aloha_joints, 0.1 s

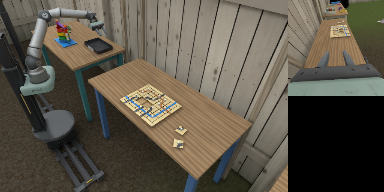R joints -55 36 -46 78 -39 70 -85, 636 78 1102, 37 -80 -47, -91 -42 0, 46. Torso joints 413. Base. Camera 510 -1640 1809, 21 74 -64, 96 -28 0
[-0.965, 0.629, -0.807, 1.355, -0.676, 1.222, -1.491, 0.42, 0.413, 0.000, 0.000, 0.000]

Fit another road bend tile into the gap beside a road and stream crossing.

[-0.967, 0.628, -0.807, 1.356, -0.677, 1.222, -1.490, 0.42, 0.413, 0.009, -0.018, 0.000]
